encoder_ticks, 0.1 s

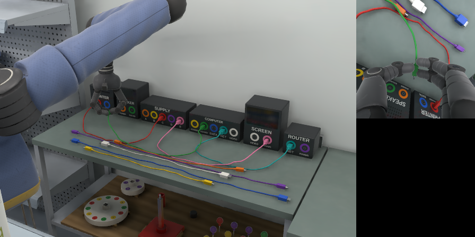R joints 107 6 -111 100 -70 15 54, 681 132 69, -3 -2 -100, -63 77 0, 3, tips 0 -14 158, 15 10 160, -15 13 161. Torso joints 675. Base. Camera -396 -1181 824, 68 60 -42, 65 -76 -2
3265,2117,785,3187,1257,2216,2660,3,0,-14,158,15,10,160,-15,13,161,675,0,0,2048

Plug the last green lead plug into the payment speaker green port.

3253,2123,792,3164,1242,2222,2734,0,0,9,142,15,-8,148,-15,-8,148,675,0,0,2048
